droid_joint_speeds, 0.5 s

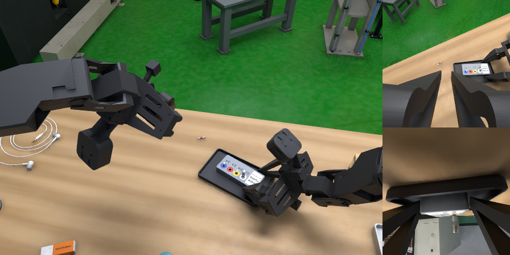R joints 29 14 138 131 31 -152, 384 -199 19, 43 68 -60, -84 54 2, 56. L joints 68 21 71 -33 54 -138, 365 -30 231, 62 -35 -70, -57 -82 -10, 12. Camera -37 -131 595, 70 11 -71, 13 -99 -2

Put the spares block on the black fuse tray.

[-0.07, -0.48, 0.07, -0.67, -0.13, 0.77, 0.16, 0.00, 0.00, 0.00, 0.00, 0.00, 0.00, 0.82]
